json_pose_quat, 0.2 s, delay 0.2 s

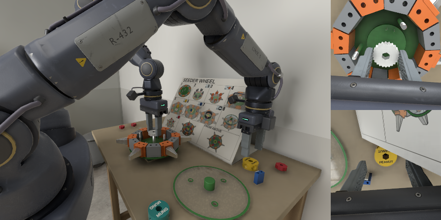R 620 -236 63, 0 0 -100, 100 5 0, 65. L 400 10 86, 0 0 -100, -19 98 0, 42. Base. Camera 175 -487 300, 47 85 -24, 87 -49 -2
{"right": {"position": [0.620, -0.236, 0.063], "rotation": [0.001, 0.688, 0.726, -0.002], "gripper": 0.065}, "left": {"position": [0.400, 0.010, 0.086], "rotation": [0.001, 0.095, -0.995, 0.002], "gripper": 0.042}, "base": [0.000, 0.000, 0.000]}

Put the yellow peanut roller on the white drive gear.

{"left": {"position": [0.400, 0.011, 0.084], "gripper": 0.033}}
